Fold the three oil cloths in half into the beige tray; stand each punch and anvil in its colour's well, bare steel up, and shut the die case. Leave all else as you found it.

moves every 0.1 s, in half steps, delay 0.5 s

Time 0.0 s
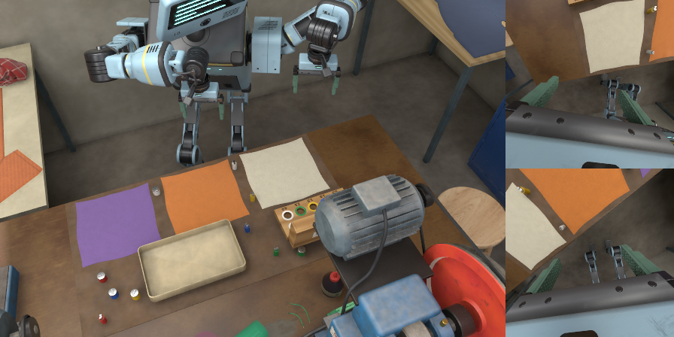C551 R458753511500600500400500508110e384711528 L548735517500600500400500509110e580695586

hold
E491502
E469507
E437514
E404521
E376527
E359531
E354532
E362531
E382526
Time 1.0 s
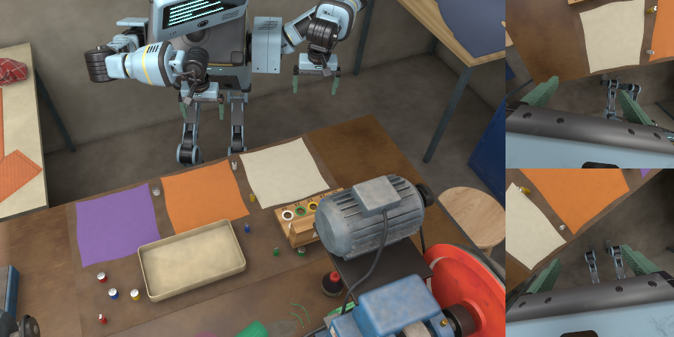C551 R458753511500600500400500508110e384711528 L548735517500600500400500509110e580695586

E412520
hold
hold
hold
hold
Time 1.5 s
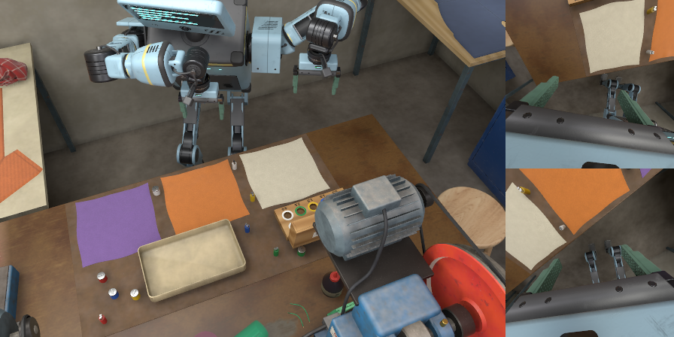C551 R458753511500600500400500508110e384711528 L548735517500600500400500509110e580695586

hold
hold
hold
B501501501
B504504509
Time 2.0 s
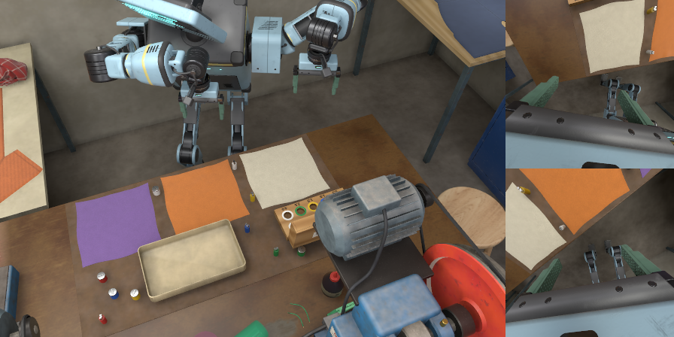C551 R458753511500600500400500508110e384711528 L548735517500600500400500509110e580695586

B509511523
B516519538
B521526551
B525531560
B527534566
B528535569
B527534568
B526531563
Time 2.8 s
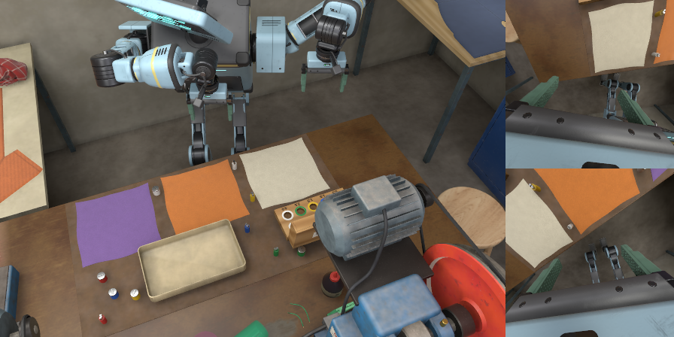C551 R472753507501600499400501500110e401711515 L561735520500600500400500501110e590695593

B522527553
B517521542
B511514528
B506506514
hold
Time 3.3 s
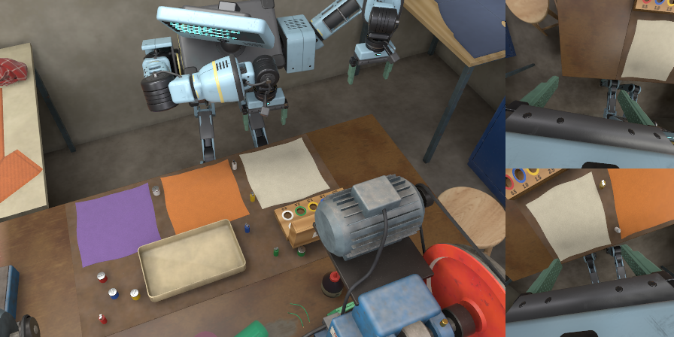C551 R517753499500600500403500476110e446711490 L600735534500600500403500477110e610695612

hold
hold
hold
hold
hold
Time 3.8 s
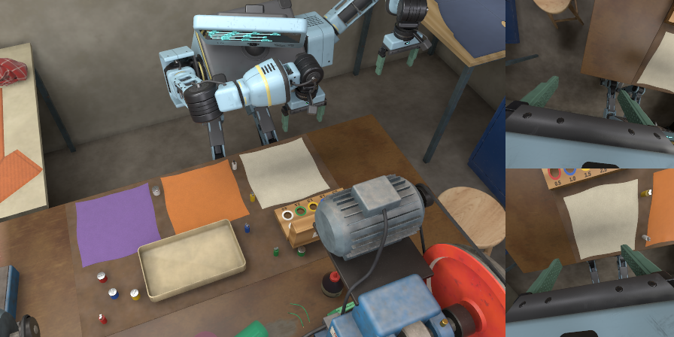C551 R538753500500600500406500465110e464711484 L617735544500600500406500466110e616695620

hold
E505501
E526506
E556512
E582518
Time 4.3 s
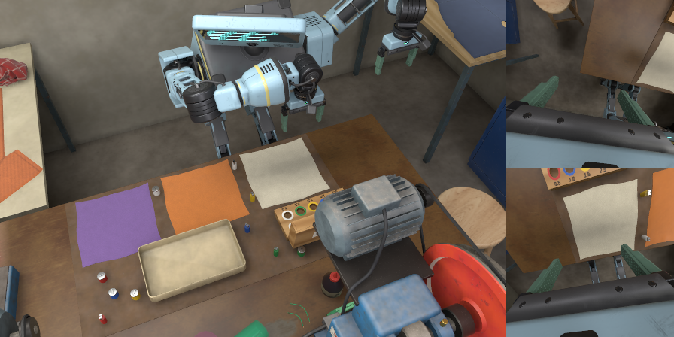C551 R538753500500600500406500465110e464711484 L616735544500600500406500466110e616695620

E591520
E576517
hold
hold
hold
hold
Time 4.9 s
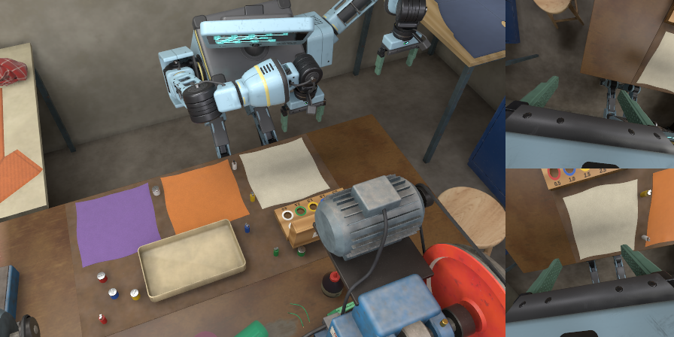C551 R538753500500600500406500465110e464711484 L616735544500600500406500466110e616695620

hold
hold
hold
R494506498500494500460
R487512495500486500460
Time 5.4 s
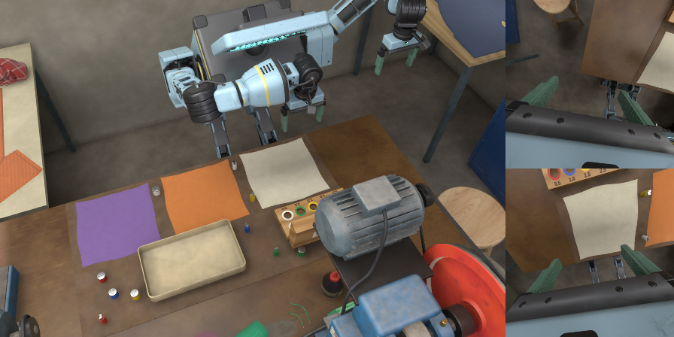C551 R538753500500600500406500465110e464711484 L616735544500600500406500466110e616695620

R481516493500476500460
R477520492500472500462
R476524491500470500500
R474524490500470500500
R474522488500470500500
R476522491500470500500
R476524491500468500500
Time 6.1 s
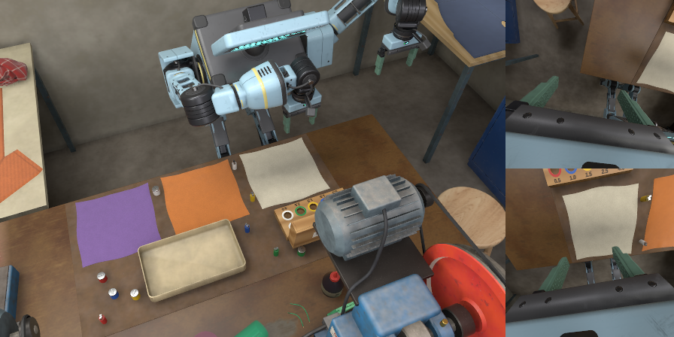C551 R535756499501600500412500453066e461714481 L616735544500600500406500466110e616695620

R476522491500468500500
R474522490502470501500e476512491
R474522490499470502500e476514491
R476522489499470502500e476516491
R476524489500470500500
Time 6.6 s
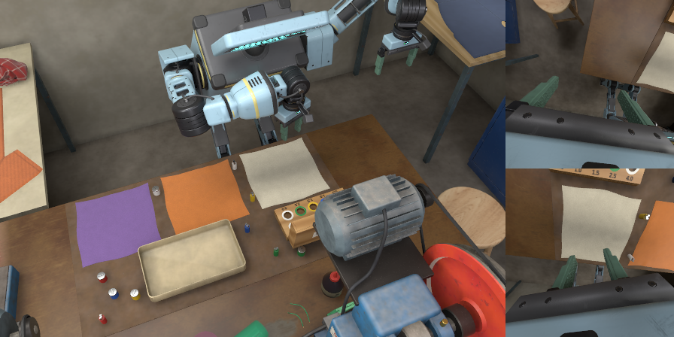C551 R529761497501600500426500433050e455719478 L616735544500600500406500466110e616695620

R474524490500470500500
R474522490500470500500
R476522491500470500500
R476522491500470500500
R476524491500470500500
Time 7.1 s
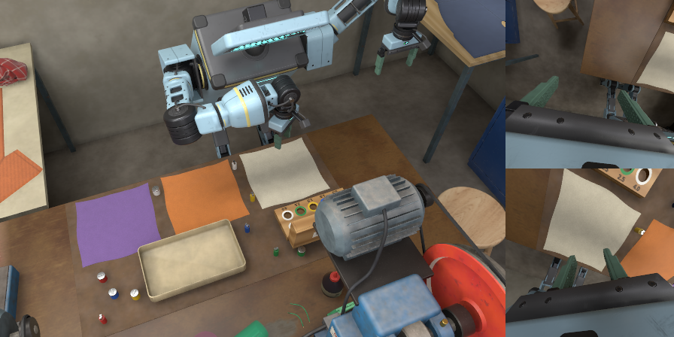C551 R521768494500600500451500413050e447725474 L616735544500600500406500466110e616695620

R476524491502470501500
R476522489502470501500
R474522488500470500500
R474522490500470500500
R476524491500470500500
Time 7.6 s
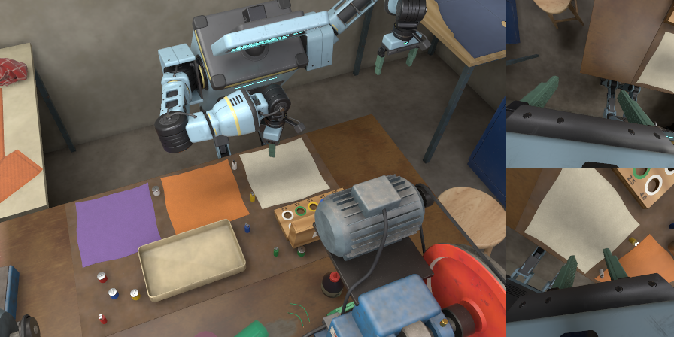C551 R515774492501600500475500403050e442730472 L616735544500600500406500466110e616695620

R476522491500470500500e472508500
R476522491499470502500e472508500
R477520492498472499500
R479520492500476500500
R483516494500480500500
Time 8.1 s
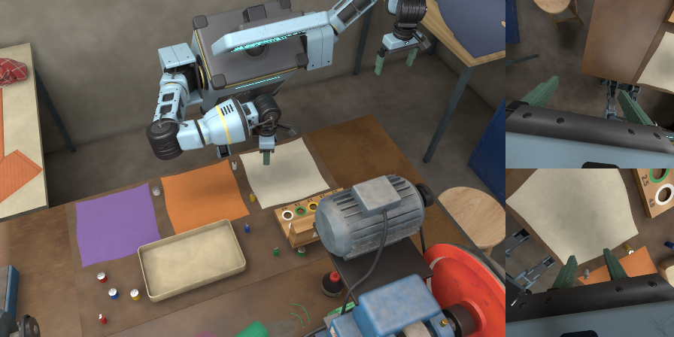C551 R508781489500600501506500400050e433737471 L616735544500600500406500466110e616695620

R489510494500486500500
R494504498
hold
R500500500
hold
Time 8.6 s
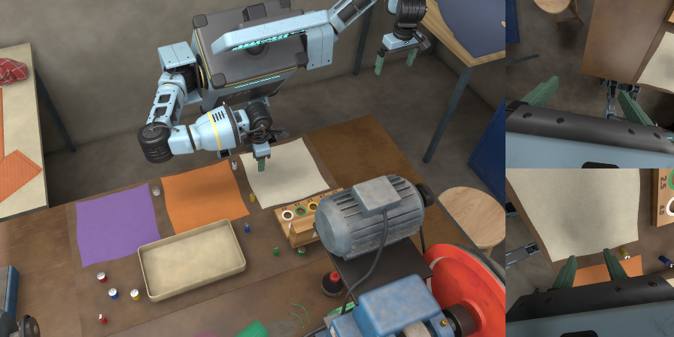C551 R502786486500600500530500405050e427740471 L616735544500600500406500466110e616695620

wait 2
L502502505499502502500
L502504511
L505506517500504504500
L506508519502504507500e505518517
L506512524499506508500e503520520
